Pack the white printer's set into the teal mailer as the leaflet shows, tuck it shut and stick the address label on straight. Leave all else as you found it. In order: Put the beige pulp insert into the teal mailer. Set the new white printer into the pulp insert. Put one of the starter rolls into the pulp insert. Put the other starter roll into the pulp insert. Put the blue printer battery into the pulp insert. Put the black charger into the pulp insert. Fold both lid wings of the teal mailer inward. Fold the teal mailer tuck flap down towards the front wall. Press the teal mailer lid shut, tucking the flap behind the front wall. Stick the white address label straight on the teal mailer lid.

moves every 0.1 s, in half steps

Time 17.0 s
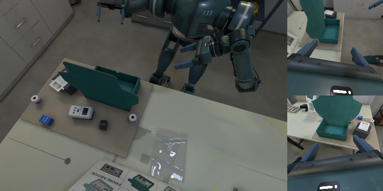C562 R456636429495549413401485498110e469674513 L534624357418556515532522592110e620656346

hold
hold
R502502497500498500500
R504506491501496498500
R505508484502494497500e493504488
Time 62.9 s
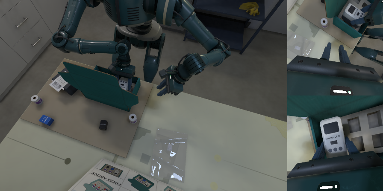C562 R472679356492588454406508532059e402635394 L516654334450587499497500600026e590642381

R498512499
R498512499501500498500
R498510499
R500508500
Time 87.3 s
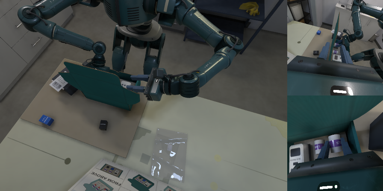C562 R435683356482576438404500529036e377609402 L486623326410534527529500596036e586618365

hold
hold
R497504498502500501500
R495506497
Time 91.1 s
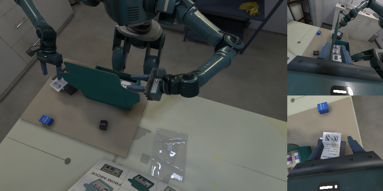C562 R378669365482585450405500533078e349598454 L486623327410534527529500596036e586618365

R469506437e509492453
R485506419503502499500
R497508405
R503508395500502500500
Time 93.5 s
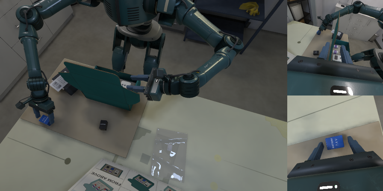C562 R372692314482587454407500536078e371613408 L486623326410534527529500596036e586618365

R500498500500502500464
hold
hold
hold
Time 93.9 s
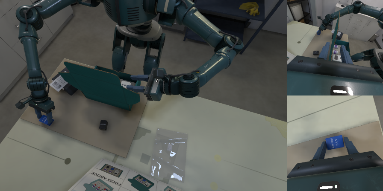C562 R372692314481587454407500537054e371612407 L486623326410534527529500596036e586618365

hold
hold
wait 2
R500478500
R500454500500498500500
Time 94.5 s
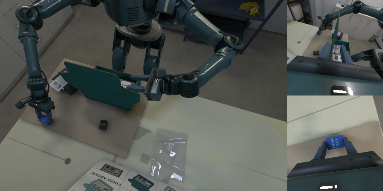C562 R372690314481587454407500537053e371612408 L486623326410534527529500596036e586618365

R503434507500496500500
R509430520500492500500e477452525
R520440544500480500500e462452547
R529456569500470500500e451462568
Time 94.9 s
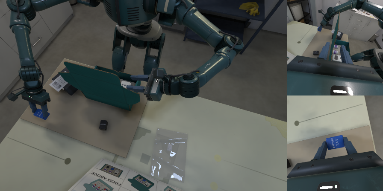C562 R373678317484587453405500532053e365602414 L486623326410534527529500596036e586618365

R535470587500462500500e448474581
R538474593500458500500e452482586
R538476596500458500500e458488587
R540476597501458498500e465492587
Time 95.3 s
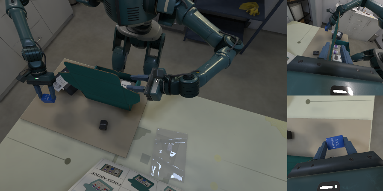C562 R382670339499586450400499501053e355598433 L486623326410534527529500596036e586618365

R543476596501456498500e471494589
R546478591500456500500e480498580
R553480580500456500500
R565484566502456501500
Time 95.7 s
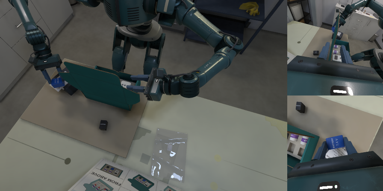C562 R391665358515586452405500469053e350597450 L486623326410534527529500596036e586618365

R577488550502458501500
R587494535501458498500
R600496519501456498500e509488460
R606498509500456500500e517482437
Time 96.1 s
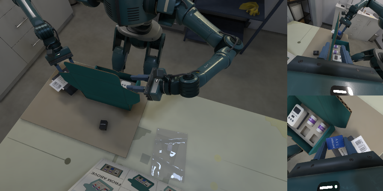C562 R410663367530587460420500441053e350596448 L486623327410534527529500596036e586618365

R611500505500458500500
R612500503500458500500
R609500504500458500500
R608498503498458499500
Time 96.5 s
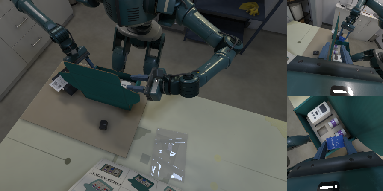C562 R434664368540587472443500418053e356594430 L486623326410534527529500596036e586618365

R607500504499460497500
R599506505499462497500e550500423
R577520502500470496500e538514441
R549538501503480492500e521536464
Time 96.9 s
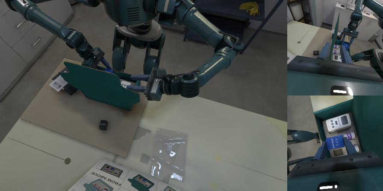C562 R453665369547586483465500406053e366595414 L486623326410534527529500596036e586618365

R521556501504492486500e504552486
R503566499504498483500
R496562500504500486500
R494548501504500491500
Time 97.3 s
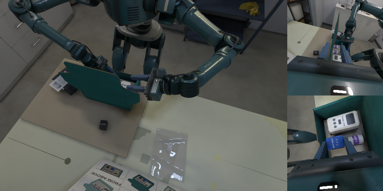C562 R457678369558581489472507404053e366607413 L486623326410534527529500596036e586618365

R497524501502502494500
R498508499
R500500500500500500500
hold
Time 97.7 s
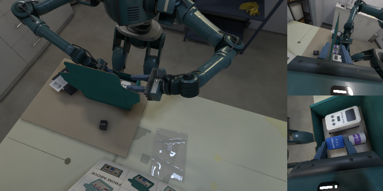C562 R457682369560579490472509405053e365611414 L486623326410534527529500596036e586618365

R500500500
R498502503503500499500
R497506505506498499500
R496506502
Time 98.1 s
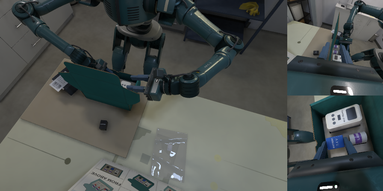C562 R457682369560579492473511405053e365611414 L486623326410534527529500596036e586618365

R498506499
R497506498
R495506497
R497506498499500502500
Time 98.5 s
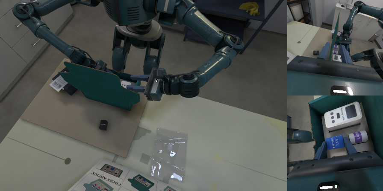C562 R456684369560579492473512405053e365613414 L486623326410534527529500596036e586618365

R500508500497500508500
R503514499496500514500
R504518500495500516500
R504516500493500515500
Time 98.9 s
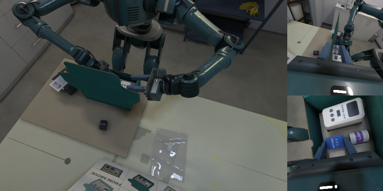C562 R457687369552585489472505404053e368610411 L486623326410534527529500596036e586618365

R504514500495500511510
R504508500498500506500e510490488
R502502501e507492493
hold
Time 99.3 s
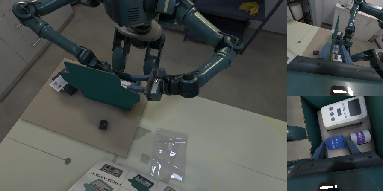C562 R457688369549586488471503404063e370608408 L486623326410534527529500596036e586618365

hold
hold
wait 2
Le492520497
Le488540500
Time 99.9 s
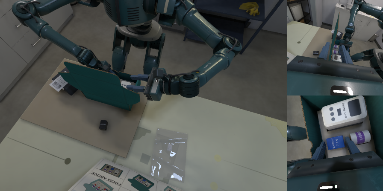C562 R457688369549586488471503404063e370608408 L486622327410534527529500596036e585620365

Le487544501
Le482542498
Le479546499
L498500499e474544495
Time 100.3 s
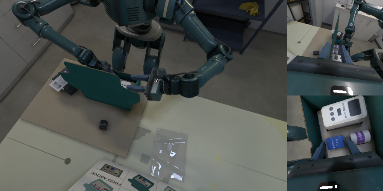C562 R457688369549586488471503404063e370608408 L486623327410534527529500596036e581630365

Le472546496
Le468548498
Le461550498
Le456550498
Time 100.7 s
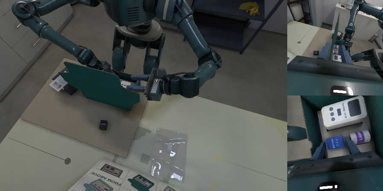C562 R457688369549586488471503404063e370607408 L486623326410534527529500596036e574640364

L500500500498500499500e454546497
Le469528497
L500500500500500500500
hold
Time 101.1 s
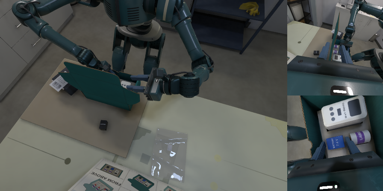C562 R457688369549586488471503404063e370608408 L486623326410534527529500596036e568646364

hold
R500496500 L497500501
R500476500 L482506505
R500450500 L466512512500498500500
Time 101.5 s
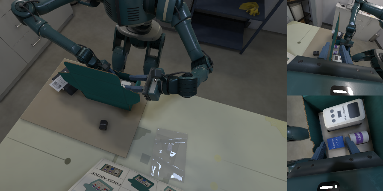C562 R457685369549586488471503404063e370606408 L483624327410534527529500596036e568647364

R497426501 L457516515
R490416501500504500500 L454518516500500500478
R471428500500512500500 L453518515
R450448501500520500500 L455516514
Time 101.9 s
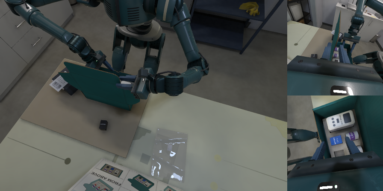C562 R453669369548587485465502406063e366598414 L473628330410534527528500596020e564650364

R425470502500528500500e459474564 L473510509
R407486500499534502500
R402492501499536502500 L500500500
R399494502500538500500
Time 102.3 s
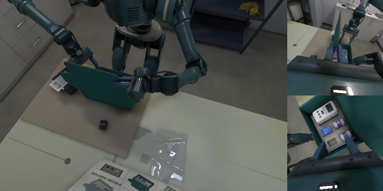C562 R436666369543587474446501416063e356595430 L471628331410534527528500596014e562651364

R397494500500538500500
R397494500502538501500e476500577 L500500504497500501500
R398494503501538503500 L507502526485500505500
R398494503499538502500 L515506550470500509500
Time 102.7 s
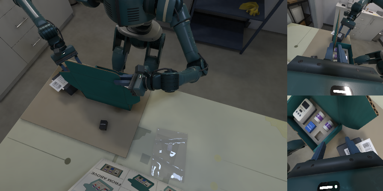C562 R413664369533587463424501435063e350596448 L472629333409534525528504596014e564652365

R398494503499538502500 L523514575456500512500
R396494502499538502500 L526524588447500516500e557540592
R398492503500536500500 L527536591443500518500e553546613
R400494504500536500500 L525542587444500516500e543546625
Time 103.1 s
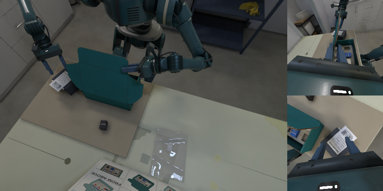C562 R389662370520586454408501462063e349599462 L478635353405530510524548585014e576660384

R414496504501532503500 L519544574453502515500e528540618
R436496499501526503493 L515538555465502511500e514530600
R483500482500516500500 L508524529480500506500
R530504465500508500500
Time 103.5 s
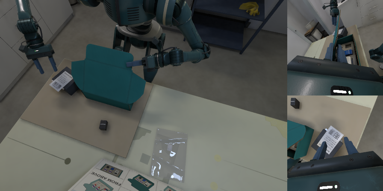C562 R380662368512586451403500478056e349600466 L480641363403525503520568571014e580666405

R562510447500508500500
R574510436500510500500
R579510432500510500500e522478385 L502502501
R581512433500510500500e530480386
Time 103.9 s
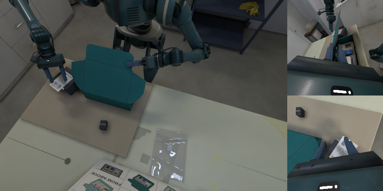C562 R395664354508587451401500485056e351596445 L480641363403525504520567571014e580666405

R581512433500510500500e536490392
R579510432498510499500e546496396
R579510432498510499500e551498402
R578512434500510500500e559504405
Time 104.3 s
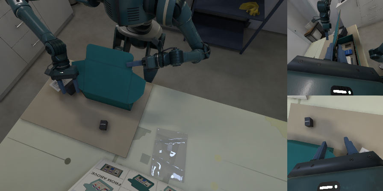C562 R413667340504587450400500492056e360594422 L480641363403525504520567571014e580667405

R580510435500510500500e565508411
R580510435500510500500e569512418
R578510434500510500500e575514424
R578512434500512500500e582518429
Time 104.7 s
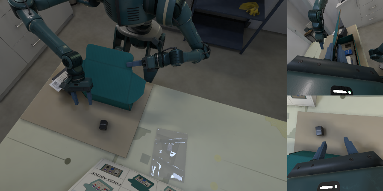C562 R430670325500587451400500500056e376596404 L480641363403525504520567571014e580666405

R578510434498510499500e587518435
R574512436498510499500
R564510446500508500500
R549508458500506500500
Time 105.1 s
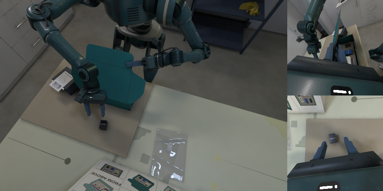C562 R445672313496587451400500507056e394601391 L480641363403525504520567571014e580667405

R525502476
R507500493
hold
hold
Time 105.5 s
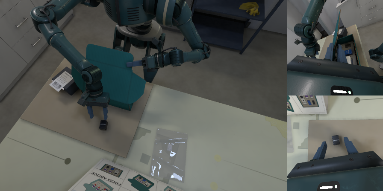C562 R447672311496587450400500508056e399602389 L480641363403525504520567571014e580666405

hold
R500500500
R500510500
R501530498
R501550498
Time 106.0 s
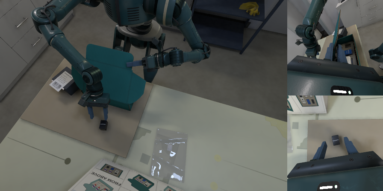C562 R447675310496587450400500508056e399604389 L480641363403525504520567571014e580666405

R502564497
R502562494
R499552490499500502500
R498540489
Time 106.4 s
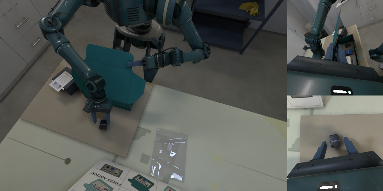C562 R448688309496587450400500508056e402612388 L480641363403525504520567571014e580666405

R499530490
R500520493
hold
hold
